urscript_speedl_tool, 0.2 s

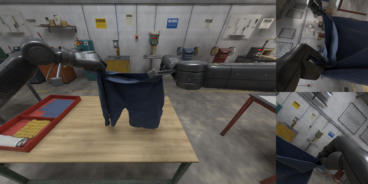R 126 164 455, -1 71 70, -4 -70 71, 0, tips 11 50 122, 22 48 125, 2 54 128, -13 47 122, -28 49 109. L -189 164 451, 5 69 72, -95 26 -18, 0, tips 12 -50 120, 22 -58 126, 2 -58 126, -12 -49 122, -28 -51 109. Base. Camera 1497, 0 54 84, 100 0 0

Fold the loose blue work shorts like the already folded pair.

speedl(in_tool([0.016, -0.024, -0.007, -0.25, -0.01, -0.08]), a=5) # right
rq_move(255) # right
set_thumb([0.000, 0.000, 0.000]) # right
set_index([0.000, 0.000, 0.000]) # right
set_middle([0.000, 0.000, 0.000]) # right
set_ring([0.000, 0.000, 0.000]) # right
set_little([0.000, 0.000, 0.000]) # right
speedl(in_tool([0.017, 0.026, -0.014, 0.06, -0.44, -0.34]), a=5) # left
rq_move(255) # left
set_thumb([0.000, 0.000, 0.000]) # left
set_index([0.000, 0.000, 0.000]) # left
set_middle([0.000, 0.000, 0.000]) # left
set_ring([0.000, 0.000, 0.000]) # left
set_little([0.000, 0.000, 0.000]) # left
set_base([0.000, 0.000, 0.00])
